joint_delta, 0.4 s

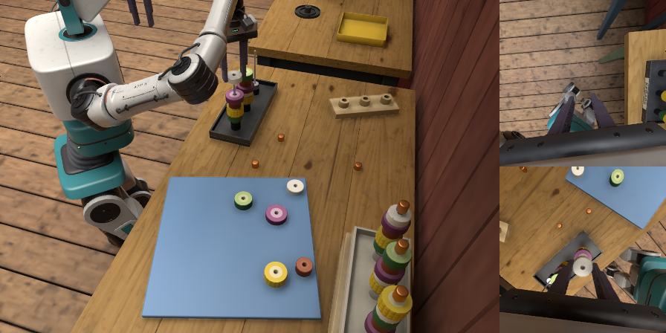R joints 124 39 -96 91 -64 104 -32, 447 -199 217, 0 0 -100, -100 7 0, 45. L joints 139 50 -93 121 -45 103 -54, 283 193 239, 1 0 -100, 79 -62 1, 40. Torso joints 380. Base. Camera 76 -1103 870, 29 62 -73, 91 -42 0

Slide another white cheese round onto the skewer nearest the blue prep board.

R492505498513494490504497 B500500500
